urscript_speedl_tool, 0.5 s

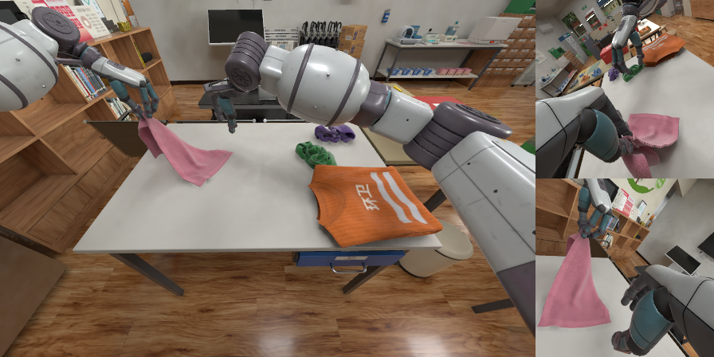R -141 305 569, -7 99 14, -55 -16 82, 53, tips 21 21 153, 30 95 155, 6 94 155. L -432 291 609, 3 100 1, -96 3 -27, 1, tips 20 -44 154, 29 -65 156, 6 -66 153. Base. Head 0 46. Camera 1355, 0 72 70, 100 0 0

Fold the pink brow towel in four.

speedl(in_tool([0.098, 0.014, 0.075, 0.09, 0.05, -0.43]), a=5) # right
rq_move(142) # right
set_thumb([0.000, 0.000, 0.000]) # right
set_index([0.000, 0.000, 0.000]) # right
set_middle([0.000, 0.000, 0.000]) # right
speedl(in_tool([-0.005, 0.090, 0.062, 0.04, 0.01, 0.09]), a=5) # left
rq_move(255) # left
set_thumb([0.000, 0.000, 0.000]) # left
set_index([0.000, 0.000, 0.000]) # left
set_middle([0.000, 0.000, 0.000]) # left
set_base([0.000, 0.000, 0.000])
set_head([0.00, 0.00])
